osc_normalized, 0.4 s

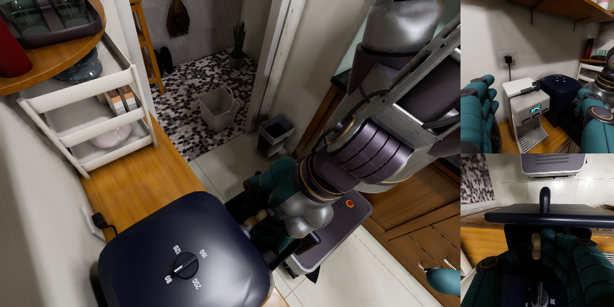R 585 -7 151, 14 -17 -98, 1 99 -17, 19, tips 0 -26 231, 37 21 234, 0 22 234, -37 22 234. L 601 335 412, 84 -55 -7, -55 -84 0, 202, tips 0 120 232, 37 -117 234, 0 -117 234, -37 -117 234. Camera 810 74 721, -40 -41 -82, -80 59 10

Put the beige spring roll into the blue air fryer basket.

[0.039, -0.005, -0.338, -0.004, 0.020, -0.005, 0.96, 0.000, 0.000, 0.000, 0.000, 0.000, 0.000, 0.000, 0.000, 0.000, 0.000, 0.000, 0.000, -0.003, 0.000, 0.001, 0.000, 0.000, 0.000, -1.00, 0.000, 0.000, 0.000, 0.000, 0.000, 0.000, 0.000, 0.000, 0.000, 0.000, 0.000, 0.000]
